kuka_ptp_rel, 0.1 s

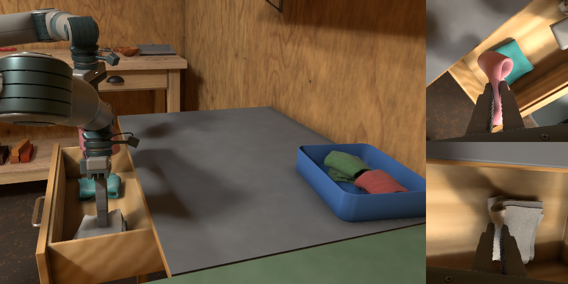R joints 92 18 -114 97 -93 82 86, 575 -113 688, -3 -27 -96, -11 -96 27, 11. L joints 97 28 -91 106 92 -96 50, 579 117 872, 5 11 -99, -47 -87 -12, 12. Torso joints 563. Base. Camera 566 -939 1203, 31 88 -35, 95 -32 3

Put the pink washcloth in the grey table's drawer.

R: PTP_REL {A1 0.05, A2 0.27, A3 -0.17, A4 0.19, A5 -0.24, A6 0.00, A7 -0.46}
R: GRIP(8.1)
L: GRIP(8.8)
